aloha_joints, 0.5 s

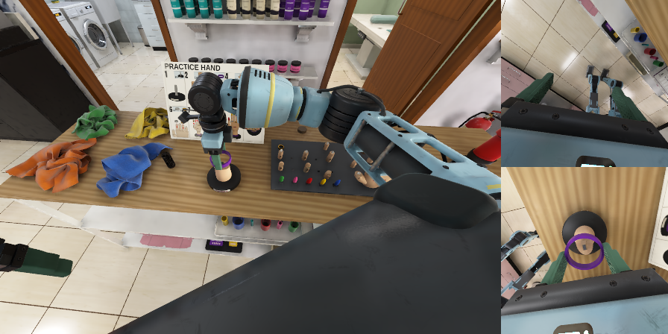R joints 108 22 -81 85 82 -95 -1, 548 -91 916, 0 0 -100, 89 -46 0, 66. L joints 125 66 -78 139 -72 101 -105, 327 263 1032, 0 0 -100, 0 -100 0, 110. Torso joints 412. Base. Head -24 51. Camera 180 -31 1312, 57 -26 -78, -41 -91 0
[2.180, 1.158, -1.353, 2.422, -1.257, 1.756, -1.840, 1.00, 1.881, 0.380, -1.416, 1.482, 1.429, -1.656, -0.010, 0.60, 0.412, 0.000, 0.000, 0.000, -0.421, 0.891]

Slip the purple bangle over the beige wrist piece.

[2.180, 1.158, -1.353, 2.422, -1.257, 1.756, -1.841, 1.00, 1.835, 0.378, -1.434, 1.472, 1.389, -1.616, -0.018, 0.51, 0.412, 0.000, 0.000, 0.000, -0.422, 0.891]
